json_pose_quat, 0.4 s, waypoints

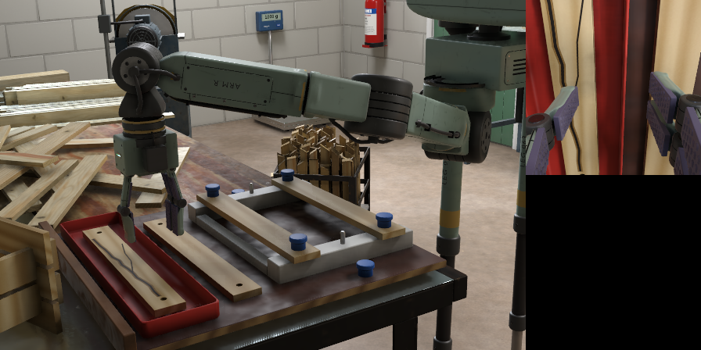R 859 8 79, 1 1 -100, -100 -1 -1, 60. Camera 1198 1012 474, -45 -84 -29, -88 48 -4
{"arm": {"position": [0.859, 0.008, 0.079], "rotation": [0.005, -0.709, 0.705, -0.001], "gripper": 0.060}}

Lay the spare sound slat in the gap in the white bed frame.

{"arm": {"position": [0.793, 0.015, 0.078], "rotation": [0.003, -0.712, 0.702, -0.002]}}
